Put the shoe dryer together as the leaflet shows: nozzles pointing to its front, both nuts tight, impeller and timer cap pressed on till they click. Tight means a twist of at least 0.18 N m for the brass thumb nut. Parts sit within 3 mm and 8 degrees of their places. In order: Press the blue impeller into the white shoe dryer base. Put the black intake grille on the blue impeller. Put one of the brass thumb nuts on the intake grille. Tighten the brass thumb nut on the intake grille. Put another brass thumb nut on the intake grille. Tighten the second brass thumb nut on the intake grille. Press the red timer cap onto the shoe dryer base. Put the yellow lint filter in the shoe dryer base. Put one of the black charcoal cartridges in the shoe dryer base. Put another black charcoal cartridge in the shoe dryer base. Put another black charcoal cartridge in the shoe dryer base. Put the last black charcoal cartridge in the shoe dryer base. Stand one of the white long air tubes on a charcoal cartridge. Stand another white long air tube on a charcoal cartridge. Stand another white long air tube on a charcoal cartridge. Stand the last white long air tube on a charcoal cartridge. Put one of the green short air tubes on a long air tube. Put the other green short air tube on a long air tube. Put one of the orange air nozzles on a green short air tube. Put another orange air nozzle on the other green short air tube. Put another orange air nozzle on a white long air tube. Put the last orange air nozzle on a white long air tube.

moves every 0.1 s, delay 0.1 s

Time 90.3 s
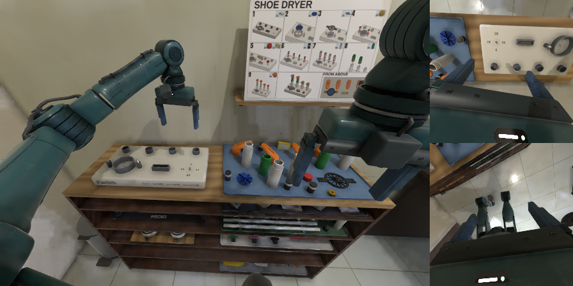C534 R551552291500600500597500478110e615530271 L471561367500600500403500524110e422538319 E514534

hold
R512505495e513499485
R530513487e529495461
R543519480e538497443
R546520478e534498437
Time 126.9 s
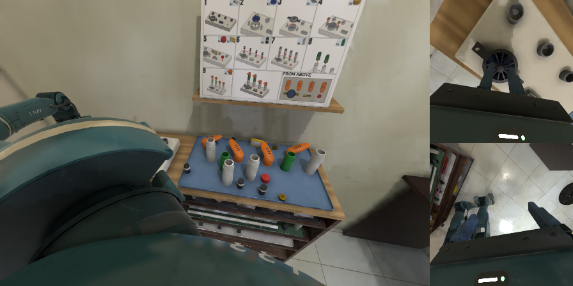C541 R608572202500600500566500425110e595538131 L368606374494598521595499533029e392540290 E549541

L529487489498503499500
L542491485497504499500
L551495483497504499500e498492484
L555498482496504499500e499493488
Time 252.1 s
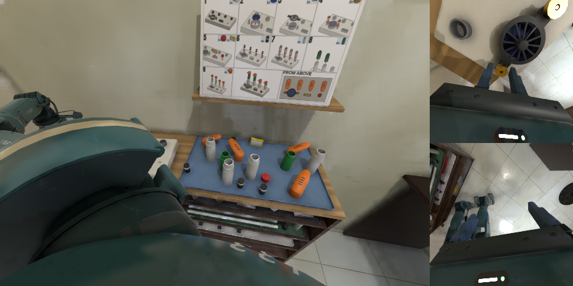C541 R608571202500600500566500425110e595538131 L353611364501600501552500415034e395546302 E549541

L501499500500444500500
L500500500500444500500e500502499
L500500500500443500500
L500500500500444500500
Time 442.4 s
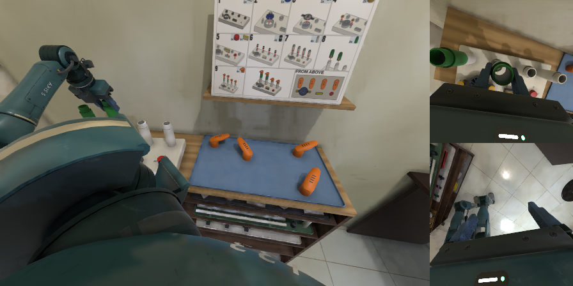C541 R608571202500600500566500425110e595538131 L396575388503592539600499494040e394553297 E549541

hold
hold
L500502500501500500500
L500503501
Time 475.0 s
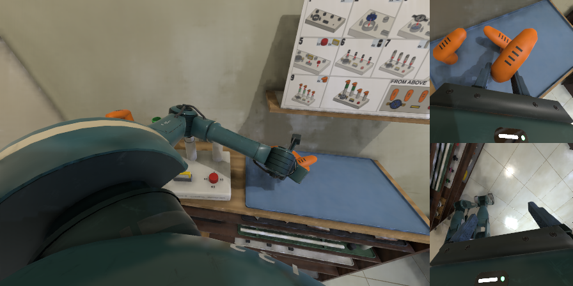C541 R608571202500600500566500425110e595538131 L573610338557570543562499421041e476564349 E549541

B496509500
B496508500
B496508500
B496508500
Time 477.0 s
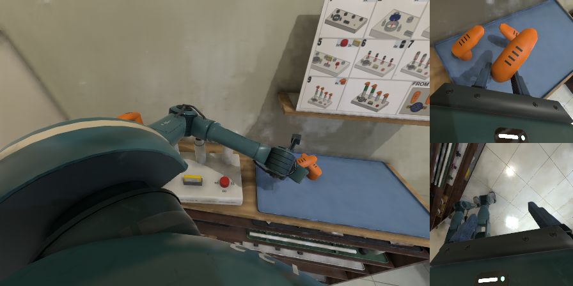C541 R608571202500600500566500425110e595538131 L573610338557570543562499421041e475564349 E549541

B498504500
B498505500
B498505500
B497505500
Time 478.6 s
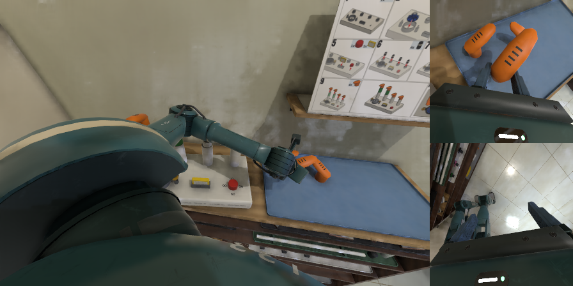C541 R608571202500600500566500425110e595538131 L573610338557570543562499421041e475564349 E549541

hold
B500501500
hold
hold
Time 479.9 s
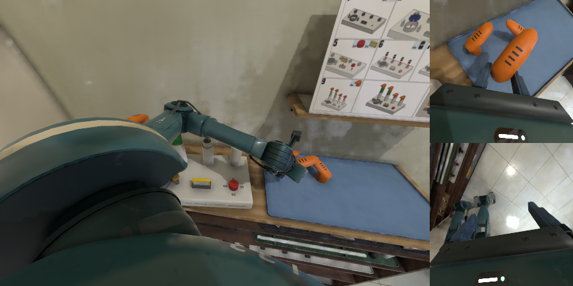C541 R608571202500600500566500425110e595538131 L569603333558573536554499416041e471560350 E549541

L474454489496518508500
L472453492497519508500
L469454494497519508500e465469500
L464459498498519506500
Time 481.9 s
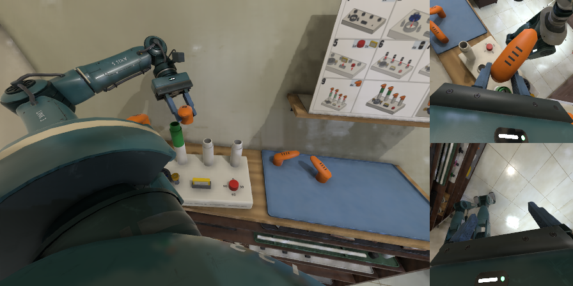C541 R608571202500600500566500425110e595538131 L478562350541572443418502443041e408538325 E549541

L479511509498511501500
L490508504
L496503501
L499501500500500500500
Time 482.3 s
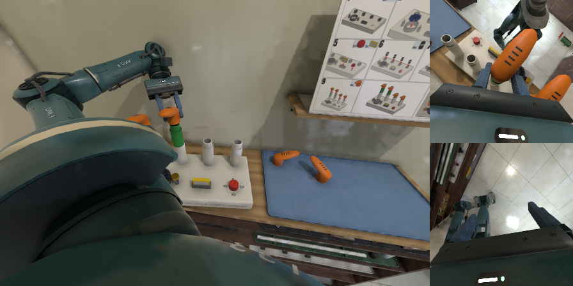C541 R608571202500600500566500425110e595538131 L468566354530570435409500458041e410538327 E549541

hold
hold
hold
hold
L501502500
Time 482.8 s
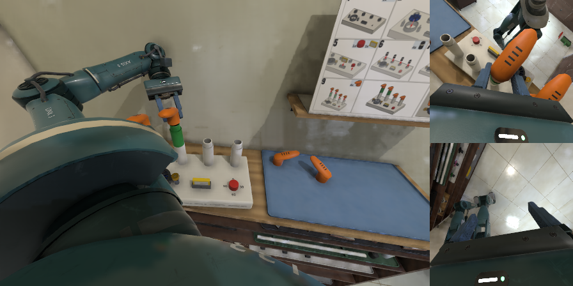C541 R608571202500600500566500425110e595538131 L468566354531570435409501458041e410538327 E549541

L502505500500501500500
L501508500
L500509500
L500509500
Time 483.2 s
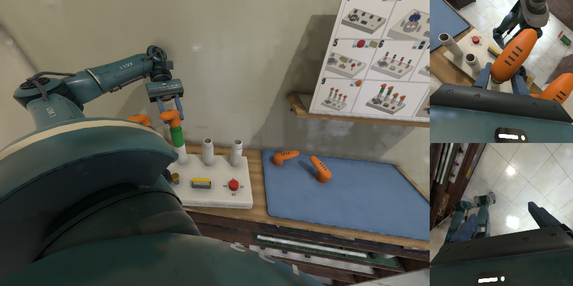C541 R608571202500600500566500425110e595538131 L468568354530570435409501459041e410538328 E549541

L500509500
L500509500
L500509500
L500506500
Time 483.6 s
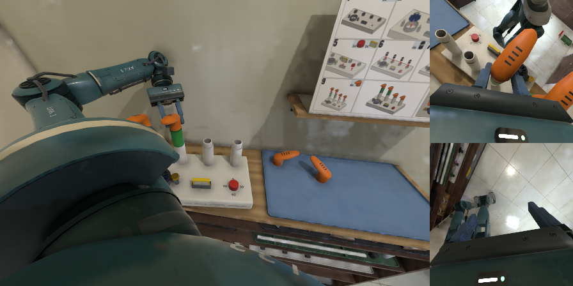C541 R608571202500600500566500425110e595538131 L469573354530570435409501459041e410538327 E549541

L500503500
hold
L500502501
hold
hold
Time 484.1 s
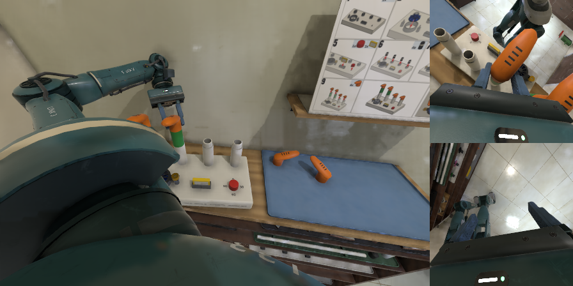C541 R608571202500600500566500425110e595538131 L468573355530570435409500459041e410538328 E549541

L500501500501500500514
L500500500500500500500
hold
hold
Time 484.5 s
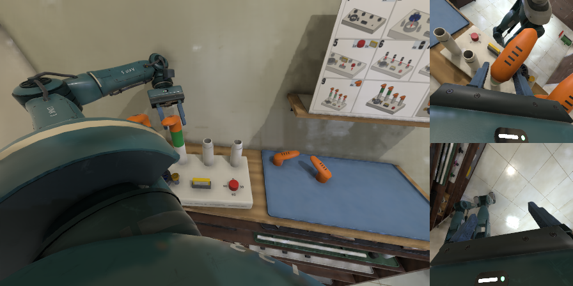C541 R608571202500600500566500425110e595538131 L468573354530569435409500459055e410538327 E549541

hold
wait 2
L500489500
L500479500
L501473500501500500500
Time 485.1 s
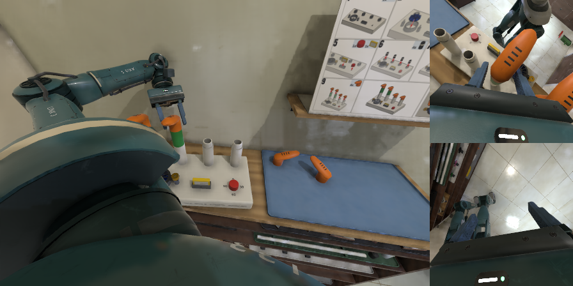C541 R608570202500600500566500425110e595538131 L468572354530570435409500459055e410538327 E549541

Re500500501 L501472499501499500500e500490499
L504472498502497501500e499486497
L508475497504495502500e499491498
L516477496505496502500
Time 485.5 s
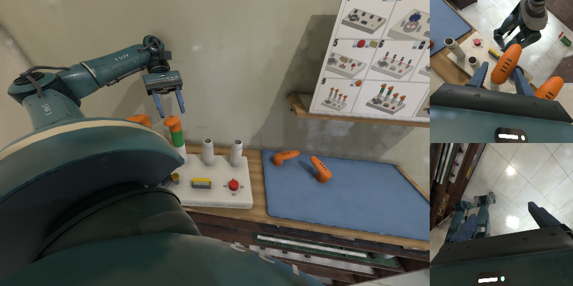C541 R608570202500600500566500425110e595538131 L470559354531572438410501456055e410534327 E549541

L521479496506497503500
L527488496506499503500
L530499496507501503500
L530514498506503504500
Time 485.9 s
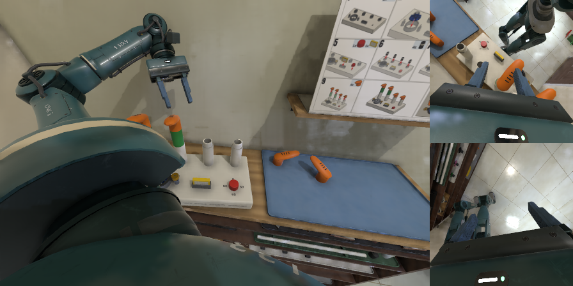C541 R608570202500600500566500425110e595538131 L479552352530578445412501453055e414536332 E549541

L527525500506504503500
L520528501505504502500
L512525501505503502500
L506515500
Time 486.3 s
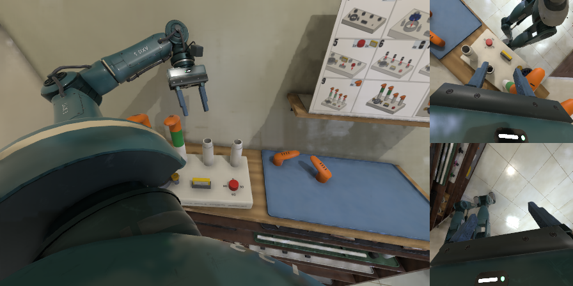C541 R608570202500600500566500425110e595538131 L488560352524583450409501458055e418537335 E549541

L502506500
hold
hold
hold
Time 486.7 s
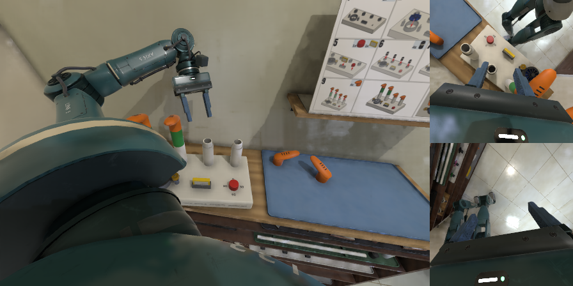C541 R608570202500600500566500425110e595538131 L490564352523585452409501459055e419537335 E549541

B501497500
B503493500
B505487500
B508481500
B510475500
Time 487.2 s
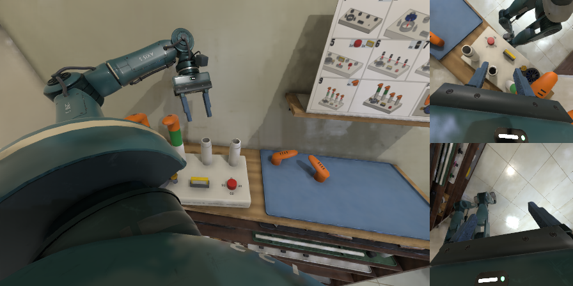C541 R608570202500600500566500425110e596538131 L490564352523585452409501459055e420537335 E549541

B511471500
B512468501
B514465501
B515464500
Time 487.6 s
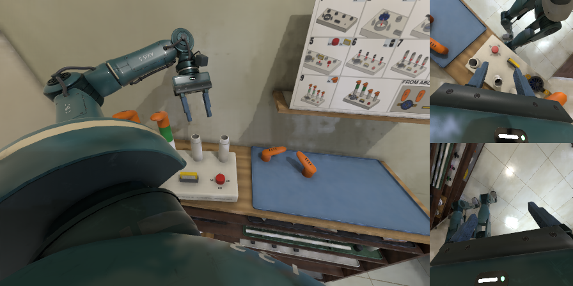C541 R608570202500600500566500425110e595538131 L490564352523585452409501459055e419537335 E549541

B514463500
B514463500
B514464501
B514466500
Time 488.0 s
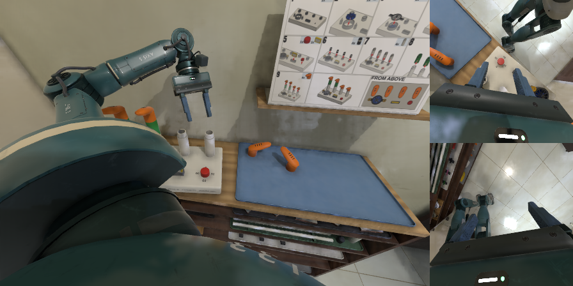C541 R608570202500600500566500425110e595538131 L490564352523585452409501459055e419537335 E549541

B512469500
B511473500
B509478501
B507482500
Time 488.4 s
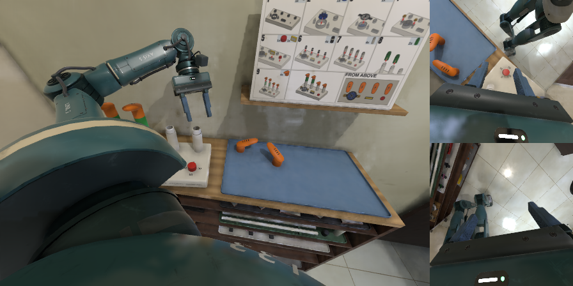C541 R608570202500600500566500425110e596538131 L490564352523585452409501459055e419538335 E549541

B504488500
B502494500
hold
hold
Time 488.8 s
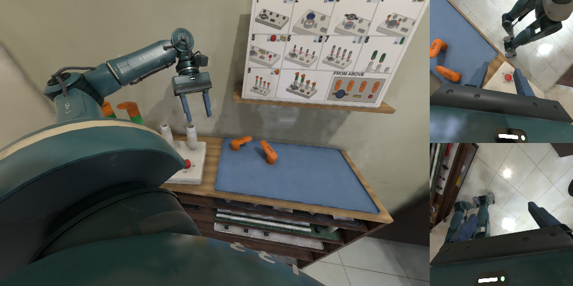C541 R608571202500600500566500425110e595538132 L490564352523585452409501459055e418538336 E549541

hold
hold
L503507506500495500507
L507515514500489500500
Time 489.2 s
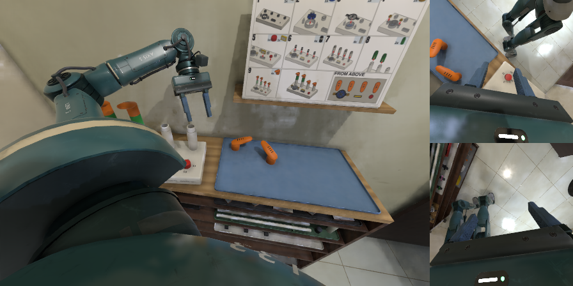C541 R608570202500600500566500425110e595538131 L490564352523585452409501458055e418538335 E549541

L512524523500482500500
L515531529500477500500
L516535533501474500500
L516537535501473500500
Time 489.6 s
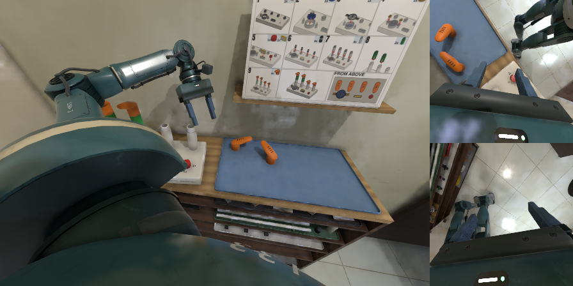C541 R608570202500600500566500425110e595538131 L495575362535584459424500435062e419538336 E549541

L516537536501473500500
L516538536500473500500
L516539535501473501500
L515542533501473501500
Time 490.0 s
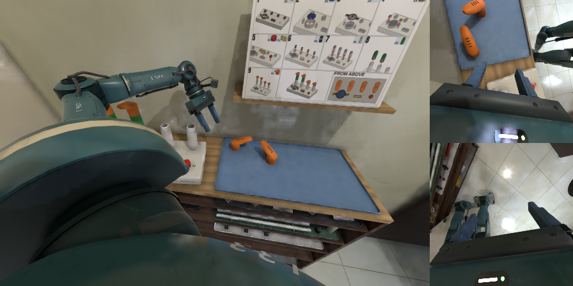C541 R608570202500600500566500425110e595538131 L501589375546584473450500413062e421540338 E549541

L515546527502476502500
L515548520502481504500
L518549513502486506500
L519545508501491506500
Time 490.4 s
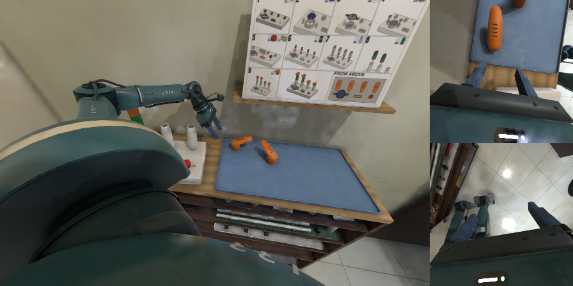C541 R608570202500600500566500425110e595538131 L508607387549586491481500402062e427546341 E549541

L518535504501494504500
L515522503501496502500
L509511501
hold
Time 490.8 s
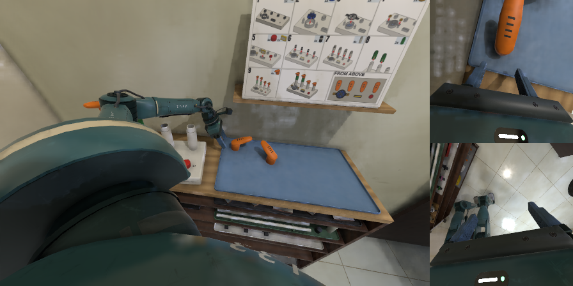C541 R608570202500600500566500425110e595538131 L515622389545589496492500400062e435553344 E549541

hold
hold
L509504501
L518507501
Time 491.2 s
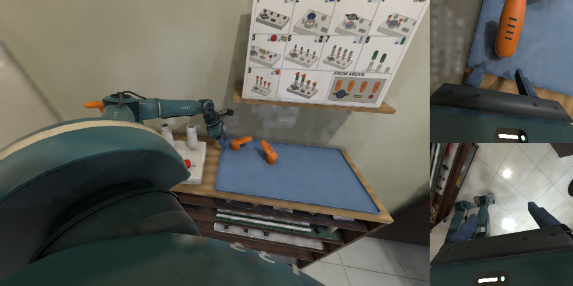C541 R608570202500600500566500425110e595538131 L517624389545589497492500400062e436554345 E549541

L522508500
L519506499e515504505
L516504498
L514503499
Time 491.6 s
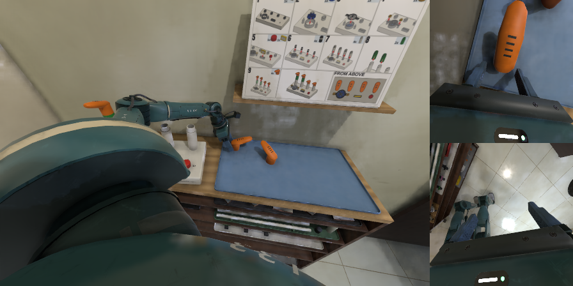C541 R608570202500600500566500425110e595538131 L524626389545589496492500400062e442556347 E549541

L511503499
L509503499
L505501500
hold
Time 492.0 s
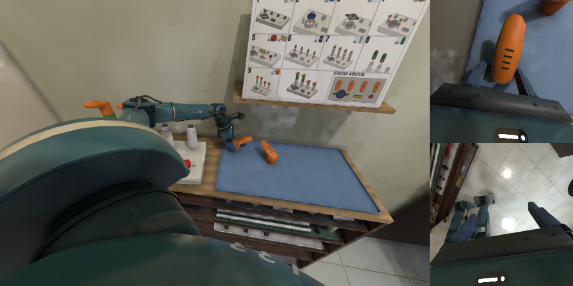C541 R608570202500600500566500425110e595538131 L529627389545589496492500400062e445558348 E549541

hold
L500500500500500500471
hold
hold
hold
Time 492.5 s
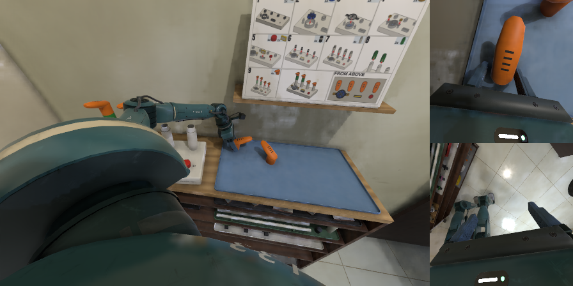C541 R608570202500600500566500425110e595538131 L529627389545589496492500400048e446558348 E549541

hold
hold
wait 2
L498494499500501500490
L496489496500503501500
